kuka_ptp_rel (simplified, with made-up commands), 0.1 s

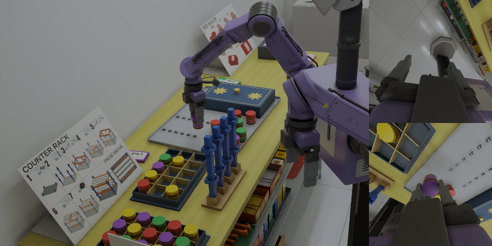R joints 153 -6 -30 111 39 -58 -38, 438 -403 148, 0 0 -100, 23 -97 0, 42. L joints 169 71 52 120 6 -145 105, 332 302 348, 0 0 -100, -1 -100 0, 94. Torso joints 740. Base. Camera 739 1169 1035, -14 -86 -49, -97 21 -11

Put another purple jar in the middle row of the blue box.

R: PTP_REL {A1 -1.31, A2 -1.63, A3 1.98, A4 -2.16, A5 0.98, A6 -0.50, A7 3.42}
R: GRIP(31.5)
